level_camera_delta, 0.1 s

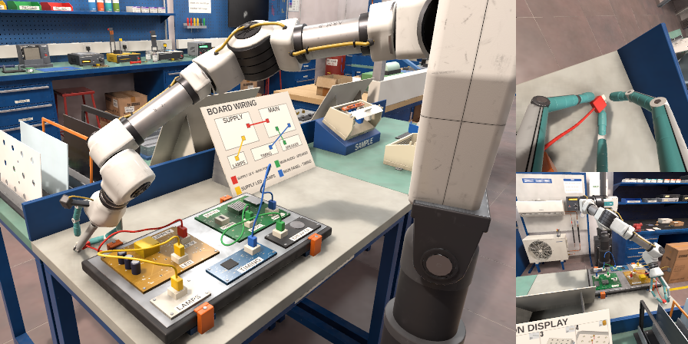R -403 510 821, -56 74 38, 19 -33 92, 29, tips 0 -21 199, 18 11 199, -18 11 199. Base. Camera 1377, 1 37 93, 100 -2 0

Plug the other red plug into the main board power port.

R500501501t500500501i500500500m500500501
